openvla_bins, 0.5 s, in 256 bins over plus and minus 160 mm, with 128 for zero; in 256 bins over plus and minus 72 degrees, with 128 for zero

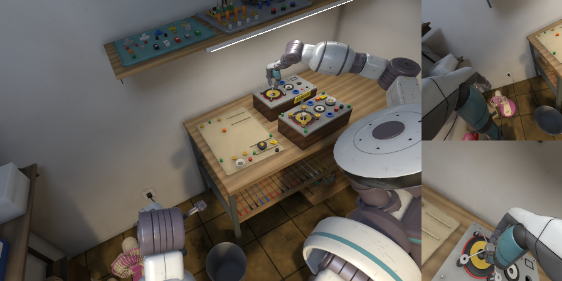R 356 -319 1355, 14 71 69, -43 -58 69, 10, tips 22 36 153, 24 77 155, 9 55 79. L -127 270 695, 16 71 69, 69 43 -59, 119, tips 21 14 152, 30 -130 154, 6 -130 154. Base. Camera 944, -16 -71 -69

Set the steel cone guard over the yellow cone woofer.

129 131 132 128 128 128 0 128 128 128 128 128 128 128 128 128 128 128 128 128 128 128 255 128 128 128 128 128 128 128 128 128 128 128 128
